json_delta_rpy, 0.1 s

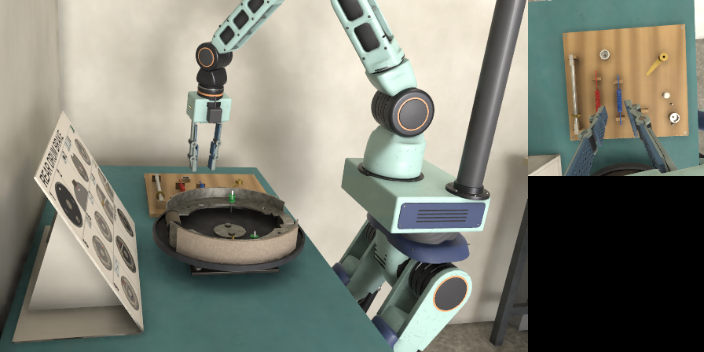R 422 -261 101, 2 -15 -99, -98 -21 2, 37. Base. Camera 631 1041 514, -26 -91 -32, -96 25 9

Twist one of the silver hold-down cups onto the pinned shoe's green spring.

{"arm": {"position": {"x": 4.5, "y": -21.8, "z": -9.2}, "rotation": {"roll": 1.5, "pitch": 0.3, "yaw": 0.7}}}
